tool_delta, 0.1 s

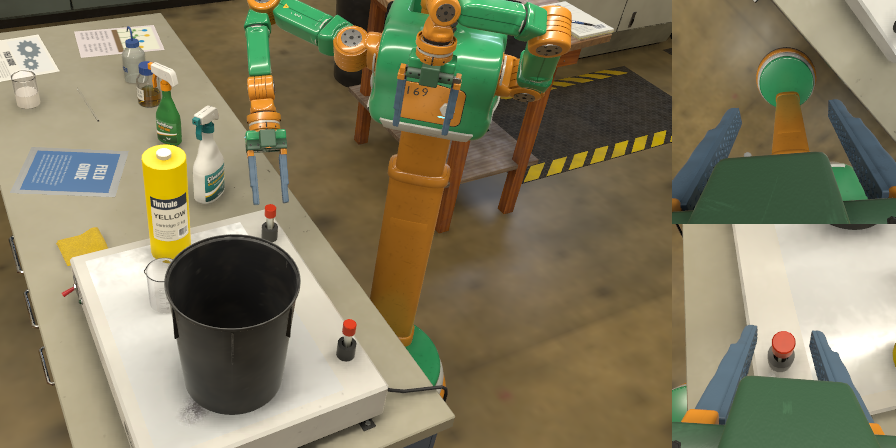R -53 932 1179, 15 70 -70, -98 0 -21, 48. L 220 718 1161, 0 100 0, -98 0 21, 80. Camera 1904, 6 64 76, 100 -9 0

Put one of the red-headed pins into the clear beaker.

R497500510500500500500 L500500500
